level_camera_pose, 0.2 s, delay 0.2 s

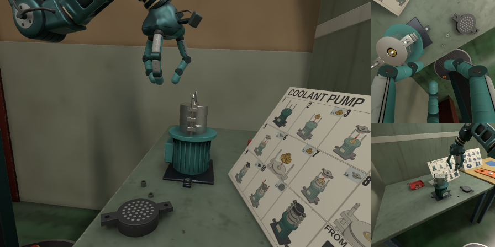R -54 12 522, 1 100 0, -94 1 -35, 45, tips 0 -29 152, 27 16 152, -27 16 153. Base. Camera 287, 1 23 97, 100 -5 0
R487503380501600500406501465045t500500500i500500500m500500500 B500500500

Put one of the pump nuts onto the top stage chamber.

R478525373500600500401500489025t500509500i490494500m510495500
